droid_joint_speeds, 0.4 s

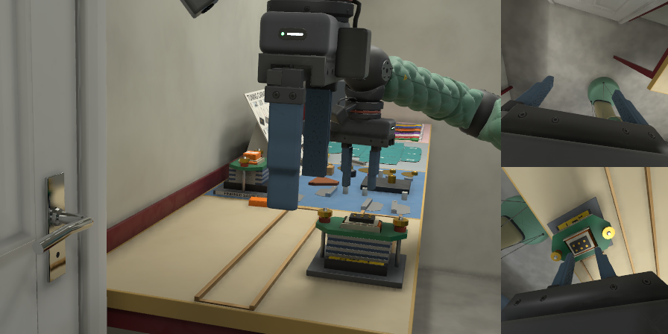R joints 106 56 -85 119 -73 101 -11, 631 -237 170, -1 0 -100, 97 -23 -1, 38. L joints -7 125 23 108 128 -91 28, 606 470 320, 0 0 -100, 0 -100 0, 110. Torso joints 478. Base. Camera 513 951 422, 26 -95 -19, -96 -28 4

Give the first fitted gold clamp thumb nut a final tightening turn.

[-0.13, -0.07, 0.10, -0.14, -0.11, 0.05, -1.74, 0.65, 0.00, 0.00, 0.00, 0.00, 0.00, 0.00, 0.00, 0.00, 0.000, 0.000, 0.000, 0.000]
